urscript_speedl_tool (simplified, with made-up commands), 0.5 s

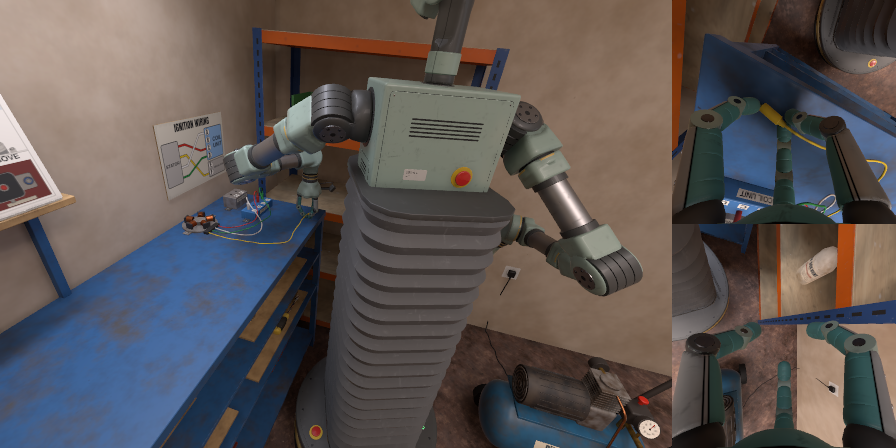R 519 590 906, -30 80 52, 68 -21 71, 59, tips 0 -38 146, 32 19 147, -32 19 147. L -62 560 1074, 0 100 2, 67 1 -74, 24, tips 0 10 147, 34 -20 147, -9 -5 147. Base. Camera 1427, 4 48 87, 100 -9 0

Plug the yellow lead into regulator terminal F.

right: speedl(in_tool([0.000, 0.000, 0.000, 0.00, 0.00, 0.00]), a=5)
right: rq_move(148)
right: set_thumb([0.000, 0.000, 0.000])
right: set_index([0.000, 0.000, 0.000])
right: set_middle([0.000, 0.000, 0.000])
left: speedl(in_tool([-0.002, 0.001, -0.016, 0.13, 0.21, 0.00]), a=5)
left: rq_move(213)
left: set_thumb([0.000, 0.000, 0.000])
left: set_index([0.000, 0.000, 0.000])
left: set_middle([0.000, 0.000, 0.000])
set_base([0.000, 0.000, 0.000])
